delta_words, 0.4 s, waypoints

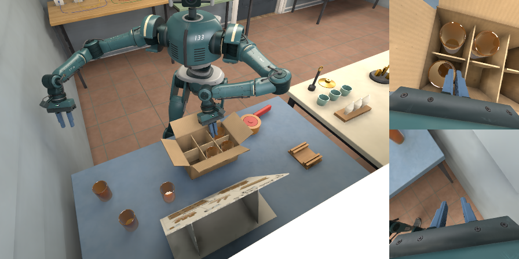R -625 759 730, 4 93 -37, -100 1 -9, 32. L 74 797 690, 20 92 -33, -90 3 -44, 6. Base. Camera 891, -2 74 67, 100 2 0

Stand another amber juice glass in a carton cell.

R right 0 L down 7 away 1 tipaway 0 close 6 B500500500
